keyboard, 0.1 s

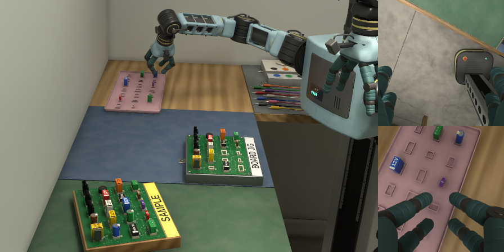R -84 656 2001, -18 87 45, 94 1 35, 19, tips 19 -17 131, 19 17 131, -19 17 131, -19 -17 131. L 355 400 1084, 0 100 0, -44 0 90, 112, tips 19 66 131, 19 -66 131, -19 -66 131, -19 66 131. Base. Camera 755, 2 40 91, 100 -5 0

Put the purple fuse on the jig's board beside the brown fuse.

R> a4 f10 w16 e4
